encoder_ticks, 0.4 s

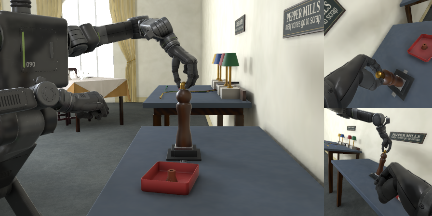R joints 44 50 -75 134 -141 21 -139, 280 36 165, -9 65 -75, 57 65 50, 0, tips 21 44 80, 17 48 124, 6 43 75, -10 41 66, -22 39 60. L joints 125 68 -121 119 72 -58 52, 463 286 256, -1 0 -100, -100 9 1, 17, tips 15 -30 124, 24 -62 125, 6 -61 125, -10 -41 57, -21 -41 52. Torso joints 296. Base. Camera 975 -861 355, -46 88 -14, 89 46 -1
2544,2613,1192,3567,439,2289,465,0,21,44,80,17,48,124,6,43,75,-10,41,66,-22,39,60,3468,2817,667,3407,2862,1386,2644,17,15,-30,124,24,-62,125,6,-61,125,-10,-41,57,-21,-41,52,296,0,0,2048

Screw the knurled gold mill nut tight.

2544,2613,1191,3567,439,2289,465,0,21,44,81,16,48,124,6,43,75,-10,41,67,-22,39,59,3399,2845,732,3270,3246,1474,1914,2,16,-47,119,22,-53,122,6,-52,121,-11,-43,56,-22,-42,50,296,0,0,2048
